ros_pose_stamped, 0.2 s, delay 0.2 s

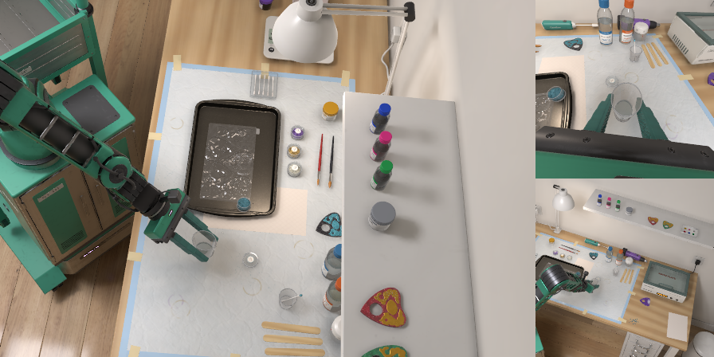R 813 89 833, 66 32 -68, 44 -90 0, 48. Camera 1316 -305 2385, -31 36 -88, 66 75 7
pose: {position: {x: 0.8131, y: 0.0892, z: 0.8334}, orientation: {x: -0.894, y: -0.205, z: -0.387, w: 0.090}}
gripper: {position: 0.0479}

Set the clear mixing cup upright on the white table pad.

pose: {position: {x: 0.8669, y: 0.0227, z: 0.8041}, orientation: {x: -0.904, y: -0.152, z: -0.393, w: 0.067}}
gripper: {position: 0.0459}
